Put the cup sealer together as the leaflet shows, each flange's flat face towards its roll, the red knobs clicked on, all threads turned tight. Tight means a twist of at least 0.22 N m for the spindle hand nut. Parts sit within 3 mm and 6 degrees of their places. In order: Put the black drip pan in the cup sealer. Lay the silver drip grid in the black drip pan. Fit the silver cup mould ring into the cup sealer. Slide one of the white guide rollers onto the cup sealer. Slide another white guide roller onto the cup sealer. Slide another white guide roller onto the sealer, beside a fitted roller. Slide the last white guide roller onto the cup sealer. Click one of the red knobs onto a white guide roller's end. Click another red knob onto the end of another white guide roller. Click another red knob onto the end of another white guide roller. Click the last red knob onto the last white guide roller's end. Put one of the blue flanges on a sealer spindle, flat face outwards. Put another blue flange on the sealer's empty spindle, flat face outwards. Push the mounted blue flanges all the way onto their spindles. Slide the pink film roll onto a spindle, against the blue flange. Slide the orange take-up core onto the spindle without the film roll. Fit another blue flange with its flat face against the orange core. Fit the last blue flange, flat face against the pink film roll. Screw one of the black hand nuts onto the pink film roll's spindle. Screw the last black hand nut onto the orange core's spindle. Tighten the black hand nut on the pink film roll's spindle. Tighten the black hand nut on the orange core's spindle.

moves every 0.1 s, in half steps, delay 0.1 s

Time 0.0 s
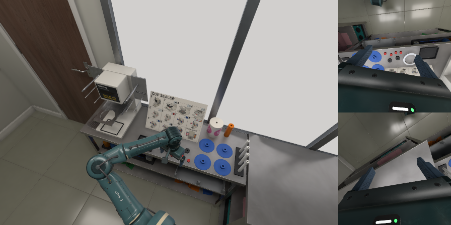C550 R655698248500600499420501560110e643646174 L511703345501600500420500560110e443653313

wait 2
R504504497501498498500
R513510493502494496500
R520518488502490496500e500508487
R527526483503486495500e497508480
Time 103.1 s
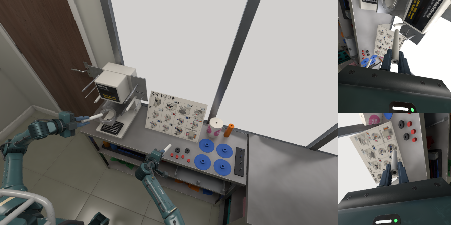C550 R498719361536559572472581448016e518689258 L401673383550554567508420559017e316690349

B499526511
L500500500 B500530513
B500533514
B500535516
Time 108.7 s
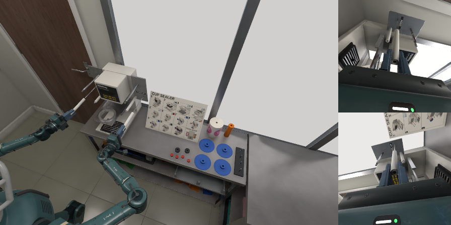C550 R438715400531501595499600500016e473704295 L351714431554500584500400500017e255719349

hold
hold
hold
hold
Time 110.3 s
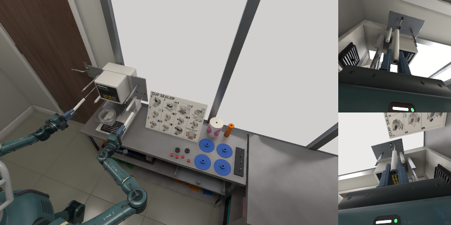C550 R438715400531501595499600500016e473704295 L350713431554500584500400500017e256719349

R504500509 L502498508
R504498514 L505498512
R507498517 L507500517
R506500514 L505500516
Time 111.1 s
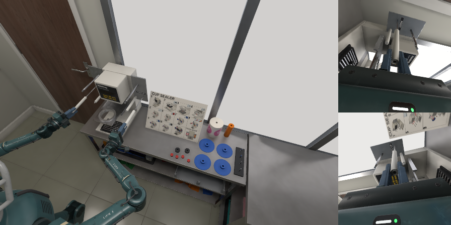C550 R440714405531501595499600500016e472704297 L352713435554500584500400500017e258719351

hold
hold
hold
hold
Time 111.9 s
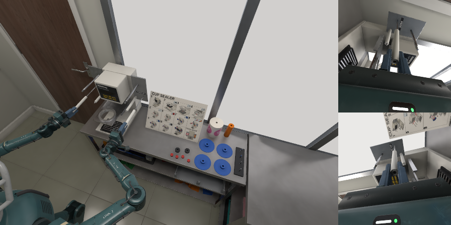C550 R441715408532501595499600500016e470704299 L353713438553500585500400500017e261720353

R523500567e473494533 L523498567
R527500576e468488539 L525500575
R525500580 L525500580
R525500580 L527500580
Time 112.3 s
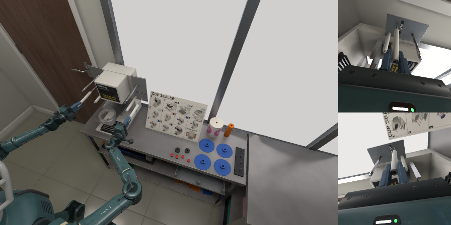C550 R445715420532501595499600500016e466703305 L357713450553500584500400500017e269720358

R525500575 L525498575
R523500567 L523500567
R517498552 L519500553
R512500536 L514500537
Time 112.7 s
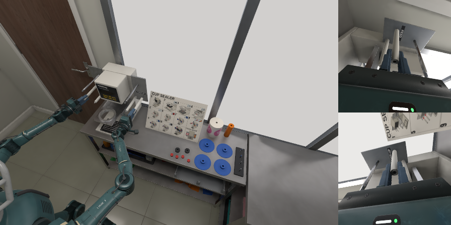C550 R451715436531501595499600500016e455703314 L362713467553500584499400500017e282718365

R507500522 L509500521
R502500513 L505500512
R501500507
hold
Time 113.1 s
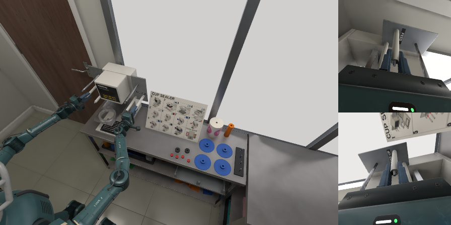C550 R452715441531501595499600500016e450703317 L363713472553500585500400500017e287717367

hold
hold
hold
hold
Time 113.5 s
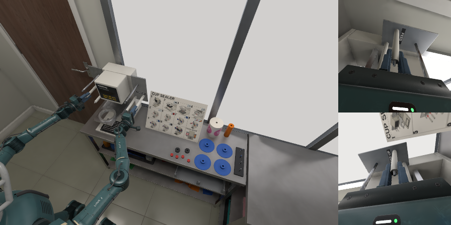C550 R452715441531501595499600500016e450703317 L363713472553500585500400500017e287717368

hold
hold
hold
hold
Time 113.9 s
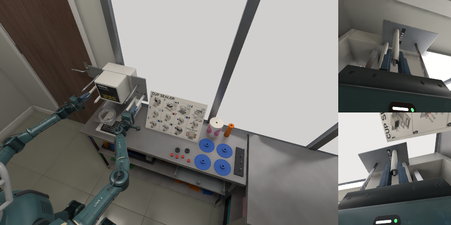C550 R452715441531501595499600500016e450703317 L363713472553500585500400500017e287717368

hold
hold
hold
hold
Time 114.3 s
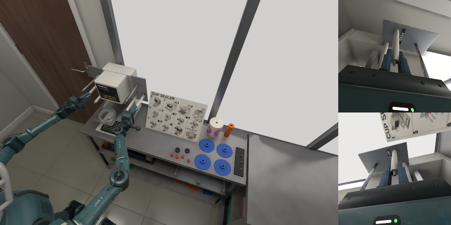C550 R452715441531501595499600500016e450703317 L363713472553500585500400500017e287717368

hold
R501500507500500500522 L504500509500500500521
hold
L503502506
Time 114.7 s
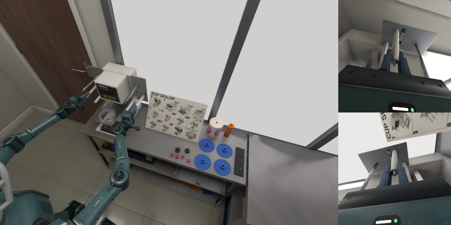C550 R452715441531501595499600500019e450703317 L363713472553500585500400500022e287717368

hold
hold
hold
R499502493 L497500494
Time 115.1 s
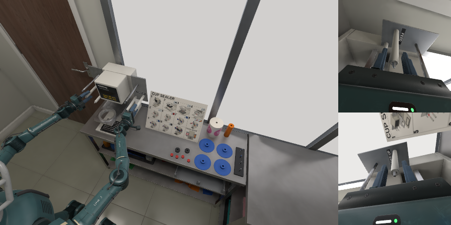C550 R452715442531501595499600500038e449703318 L364713473553500585500400500038e288717368

R496500482 L493500483
R489500465 L488500464
R480500444e550496466 L484500441
R479506434495500502500e552494462 L483504425496500503500
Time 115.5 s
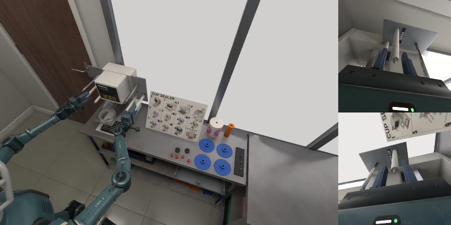C550 R451715438531501595499600500038e453704315 L363713469553500585500400500038e284718366

R482514436488502505500e546486466 L493514417487500507500
R485528447479502509494e534486475 L508526413478498511500e451470490
R490536463471502512500 L521538414472498514500e470464500
R493540471466502513500 L528542415468498517500
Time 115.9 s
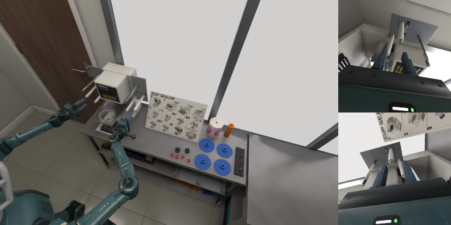C550 R447718425532510594495600491037e463701308 L361716452553510584504400509038e272716362

R495544472463502514500 L529546411465498520500
R493542471462502516500 L530544410465498520500
R496542470462502516500 L529544411466498520500
R494542469463502514500 L530544414466498520494
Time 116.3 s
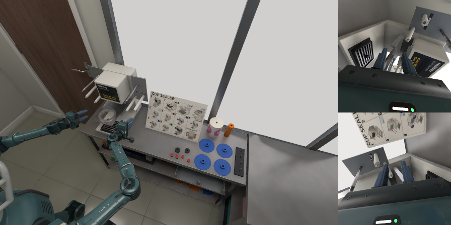C550 R445728418531540586483591463032e465696306 L368727431547540579518408536038e272711364

R494544469463502514500 L531542412465498518500
R492544468463502514500 L533542413465498518500
R492540468465502515500 L533540422465498520500
R492540468465502515500e494486506 L538540434465498520500
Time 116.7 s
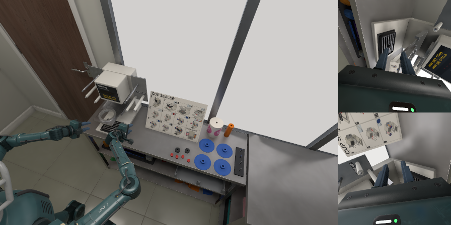C550 R444736412527562574475579443032e465694307 L374735414540561568528421555032e278711367

R493542467463502514500 L545540447465498520500
R493540467463502514500 L550542459465498518500
R490540467462502516500 L553540465465498518500
R491538466465502515500 L554538468467498519500
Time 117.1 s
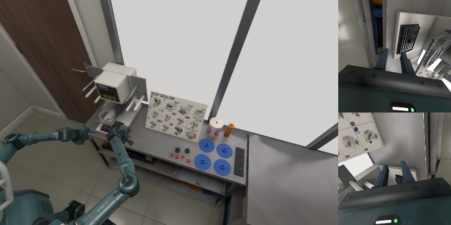C550 R443744405520581554467558426032e464693308 L383743402530582550536442573032e293712371

R491538466465502515500 L555538470467498519500
R492540464463502514500 L555538470465498518500
R491538466463502514500 L553536469465498518500
R491534466466502513500 L553534469467498519500
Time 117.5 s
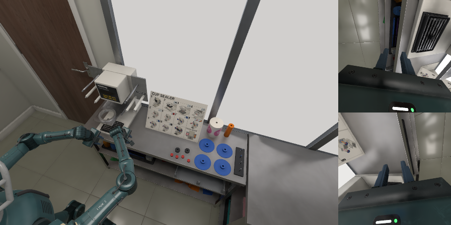C550 R441752398511595530461532414032e460695311 L395752396517595528541468585032e312713371

R492532468468504512500 L550532470470498518500
R494528474472502510500 L540526476475498514500
R495520479477500508500 L530520482481498510500
R497512485486500506500 L520512488487498507500
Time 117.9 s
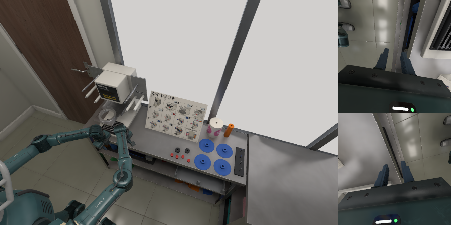C550 R439759391503600507457508410032e455698315 L405758390504600506543493590032e331712368

R499506493492502502500 L512506495
R499502497 L504502500497500501500
L500502500
hold
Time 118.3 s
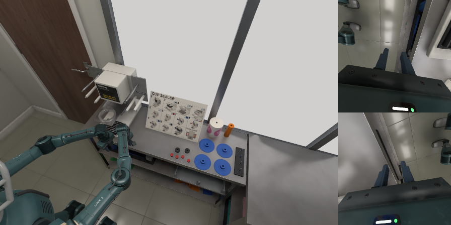C550 R439761389500600500457500410032e452699316 L408760388501600499542500591032e336711366

hold
L500500500
hold
B504498496
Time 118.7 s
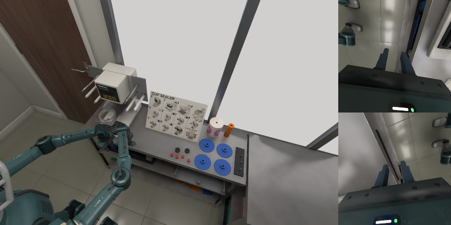C550 R439761389500600500457500410032e452699316 L408760388501600499542500591032e336712366

B512493488
R502502501 B523485477
B533478466
B541473457
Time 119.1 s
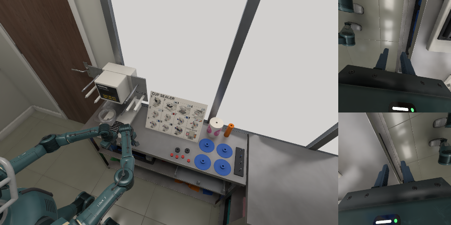C550 R447761389500600500454500411032e459699316 L416760389501600499545500589032e344712369

B547469451
B552465446
B554464444
B553464443
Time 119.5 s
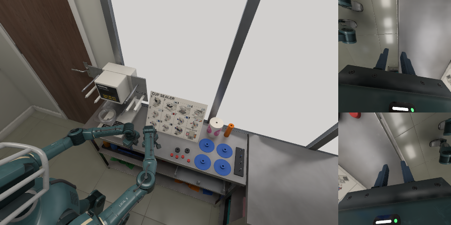C550 R485761387500600500442500419032e485699313 L454760391501600499558500582032e380712382

B552465444
B547469450
B541473457
B533479466
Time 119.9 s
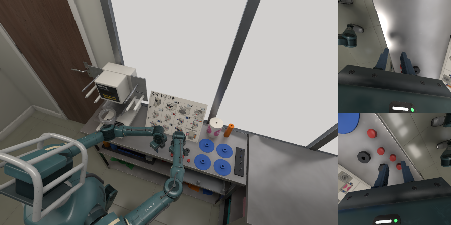C550 R526761378500600500429500429032e514699304 L496760387500600499570500571032e421711389

B523485476
B512492487
hold
hold
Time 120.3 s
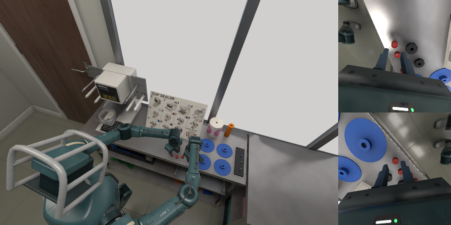C550 R545761371500600500424500435032e528699298 L517760382500600499575500566032e442711390

hold
hold
hold
hold
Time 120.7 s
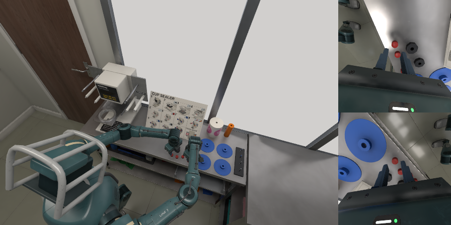C550 R545761371500600500424500435032e527699298 L516760382501600499575500566032e441712390

hold
hold
hold
hold
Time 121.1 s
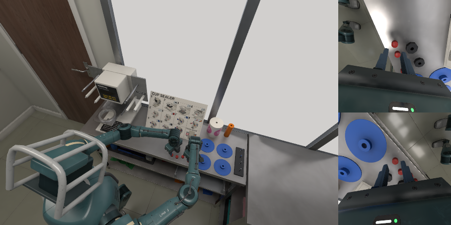C550 R545761371500600500424500435032e528699298 L516760382501600499575500566032e441712390

hold
hold
hold
hold
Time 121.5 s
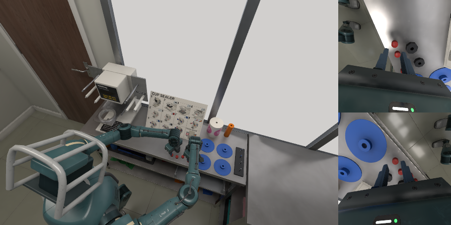C550 R545761371500600500424500435032e528699298 L516760382501600499575500566032e441712390

hold
hold
hold
hold
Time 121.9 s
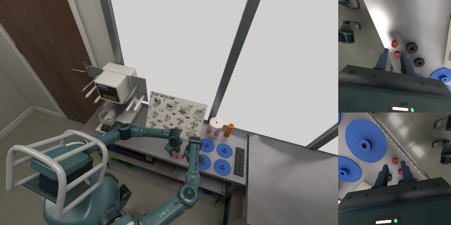C550 R545761371500600500424500435032e528699298 L516760382501600499575500566032e441712390

hold
hold
hold
hold
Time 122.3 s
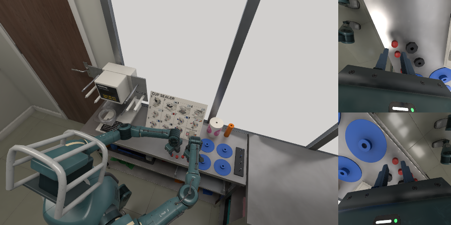C550 R545761371500600500424500435032e528699298 L516760382501600499575500566032e441712390

hold
hold
hold
hold
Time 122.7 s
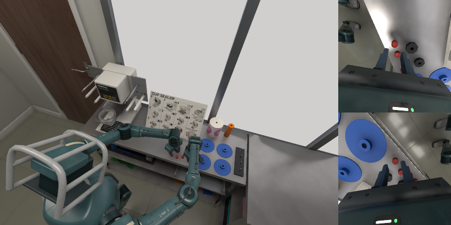C550 R545761371500600500424500435032e528699298 L516760382501600499575500566032e441712390

hold
hold
hold
hold
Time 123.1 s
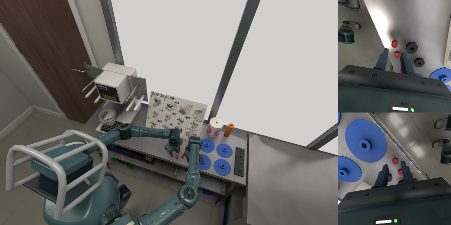C550 R545761371500600500424500435032e528699298 L516760382501600499575500566032e441712390

hold
hold
hold
hold
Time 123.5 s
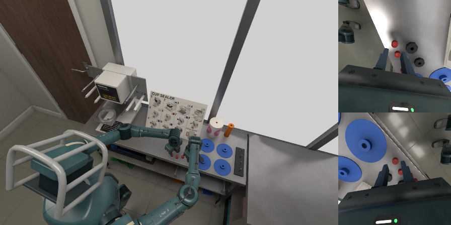C550 R545761371500600500424500435032e528699298 L516760382501600499575500566032e441712390

hold
hold
hold
hold
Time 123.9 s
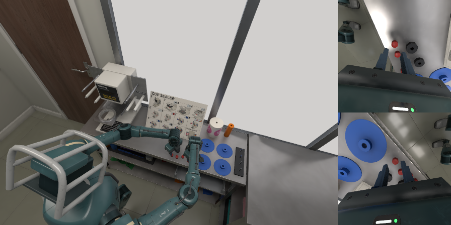C550 R545761371500600500424500435032e528699298 L516760382501600499575500566032e441712390

hold
hold
hold
hold
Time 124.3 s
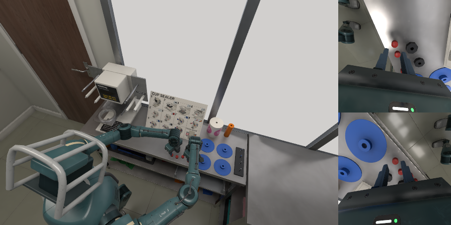C550 R545761371500600500424500435032e528699298 L516760382501600499575500566032e441712390

hold
hold
hold
hold
